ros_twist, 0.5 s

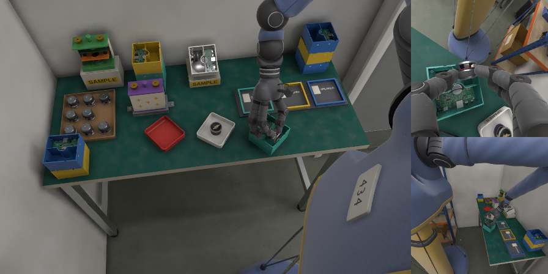R 257 -466 92, -20 58 -79, 62 70 36, 41, tips 0 -50 176, 15 0 169, -15 26 178. Base. Camera 286 126 980, 15 -50 -85, -96 -27 -1

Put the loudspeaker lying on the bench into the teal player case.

twist: {linear: {x: -0.007, y: 0.003, z: -0.042}, angular: {x: 0.00, y: 0.00, z: 0.00}}
gripper: {position: 0.027}
thumb: {thumb_x: 0.000, thumb_y: 0.000, thumb_z: 0.000}
index: {index_x: 0.000, index_y: 0.000, index_z: 0.000}
middle: {middle_x: 0.000, middle_y: 0.000, middle_z: 0.000}
cmd_vel: {linear: {x: 0.000, y: 0.000}, angular: {z: 0.000}}
